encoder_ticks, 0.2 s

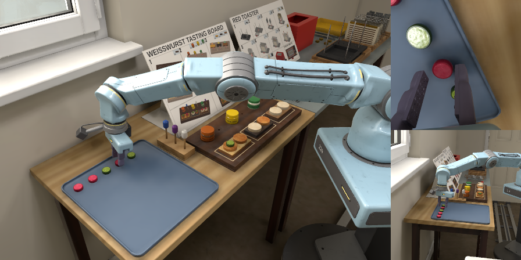R joints -1 79 -25 34 10 77 111, 797 -55 32, 11 6 -99, 52 -85 0, 35. Torso joints 505. Camera 586 703 647, -3 -82 -57, -100 3 0
2036,2945,1763,2438,2163,2920,3313,35,505

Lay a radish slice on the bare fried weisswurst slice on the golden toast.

2034,2953,1766,2444,2169,2903,3317,35,505
